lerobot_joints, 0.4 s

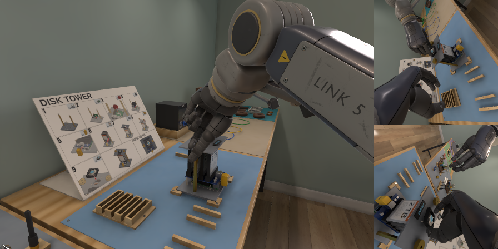R joints 34 63 -78 97 61 -55 -44, 539 -4 169, 57 1 -82, -1 100 1, 20, tips 15 22 125, 15 70 126, 6 43 73, -10 40 65, -21 39 59. L joints 67 60 -71 114 71 -72 -45, 483 202 205, 45 14 -88, -31 95 0, 33, tips 15 -23 124, 24 -71 125, 6 -71 125, -10 -40 66, -21 -39 59. Torso joints 586. Base. Camera 339 552 362, 41 -87 -27, -90 -43 2
{"right_j1.pos": 33.7, "right_j2.pos": 63.5, "right_j3.pos": -77.8, "right_j4.pos": 97.2, "right_j5.pos": 60.7, "right_j6.pos": -54.6, "right_j7.pos": -44.1, "right_grip.pos": 21, "right_thumb_x.pos": 14.9, "right_thumb_y.pos": 22.0, "right_thumb_z.pos": 124.8, "right_index_x.pos": 14.9, "right_index_y.pos": 70.4, "right_index_z.pos": 125.7, "right_middle_x.pos": 6.3, "right_middle_y.pos": 43.1, "right_middle_z.pos": 73.5, "right_ring_x.pos": -10.1, "right_ring_y.pos": 40.5, "right_ring_z.pos": 65.1, "right_little_x.pos": -21.2, "right_little_y.pos": 38.5, "right_little_z.pos": 59.0, "left_j1.pos": 66.8, "left_j2.pos": 60.5, "left_j3.pos": -70.7, "left_j4.pos": 113.8, "left_j5.pos": 70.6, "left_j6.pos": -72.3, "left_j7.pos": -45.0, "left_grip.pos": 34, "left_thumb_x.pos": 14.7, "left_thumb_y.pos": -23.0, "left_thumb_z.pos": 124.5, "left_index_x.pos": 23.9, "left_index_y.pos": -70.5, "left_index_z.pos": 125.0, "left_middle_x.pos": 6.4, "left_middle_y.pos": -71.2, "left_middle_z.pos": 125.0, "left_ring_x.pos": -9.8, "left_ring_y.pos": -40.0, "left_ring_z.pos": 66.0, "left_little_x.pos": -21.2, "left_little_y.pos": -39.1, "left_little_z.pos": 59.4, "t1.pos": 585.7, "forward.pos": 0.0, "left.pos": 0.0, "turn_left.pos": 0.0}

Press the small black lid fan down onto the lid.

{"right_j1.pos": 31.6, "right_j2.pos": 66.1, "right_j3.pos": -74.4, "right_j4.pos": 92.5, "right_j5.pos": 70.4, "right_j6.pos": -58.7, "right_j7.pos": -46.7, "right_grip.pos": 2, "right_thumb_x.pos": 15.3, "right_thumb_y.pos": 31.2, "right_thumb_z.pos": 122.6, "right_index_x.pos": 16.0, "right_index_y.pos": 61.4, "right_index_z.pos": 123.6, "right_middle_x.pos": 6.4, "right_middle_y.pos": 43.4, "right_middle_z.pos": 72.6, "right_ring_x.pos": -9.9, "right_ring_y.pos": 40.5, "right_ring_z.pos": 64.3, "right_little_x.pos": -20.7, "right_little_y.pos": 38.9, "right_little_z.pos": 57.8, "left_j1.pos": 66.7, "left_j2.pos": 60.5, "left_j3.pos": -70.7, "left_j4.pos": 113.8, "left_j5.pos": 70.6, "left_j6.pos": -72.3, "left_j7.pos": -45.0, "left_grip.pos": 34, "left_thumb_x.pos": 14.5, "left_thumb_y.pos": -23.0, "left_thumb_z.pos": 124.4, "left_index_x.pos": 23.9, "left_index_y.pos": -70.6, "left_index_z.pos": 125.0, "left_middle_x.pos": 6.4, "left_middle_y.pos": -71.3, "left_middle_z.pos": 125.0, "left_ring_x.pos": -9.9, "left_ring_y.pos": -40.1, "left_ring_z.pos": 65.4, "left_little_x.pos": -20.8, "left_little_y.pos": -39.1, "left_little_z.pos": 59.1, "t1.pos": 585.7, "forward.pos": 0.0, "left.pos": 0.0, "turn_left.pos": 0.0}
